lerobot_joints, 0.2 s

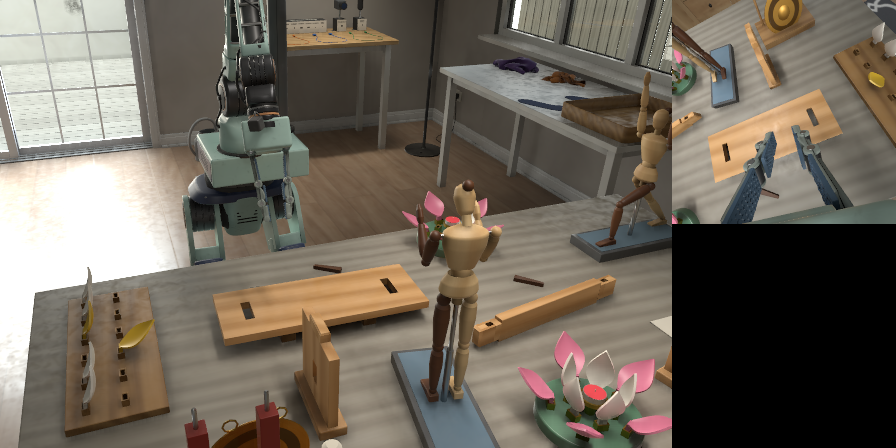R joints -3 7 -11 125 10 22 -5, 515 -51 247, 45 -2 -89, -18 -98 -7, 30. Torso joints 375. Base. Camera 1578 -352 790, -82 33 -46, 37 93 2
{"j1.pos": -3.4, "j2.pos": 7.1, "j3.pos": -11.3, "j4.pos": 124.7, "j5.pos": 9.8, "j6.pos": 21.8, "j7.pos": -4.5, "grip.pos": 22, "t1.pos": 375.4, "forward.pos": 0.0, "left.pos": 0.0, "turn_left.pos": 0.0}

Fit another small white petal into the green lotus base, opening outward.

{"j1.pos": 8.0, "j2.pos": 10.7, "j3.pos": -8.2, "j4.pos": 122.2, "j5.pos": 22.0, "j6.pos": 20.0, "j7.pos": -24.7, "grip.pos": 22, "t1.pos": 375.4, "forward.pos": 0.0, "left.pos": 0.0, "turn_left.pos": 0.0}
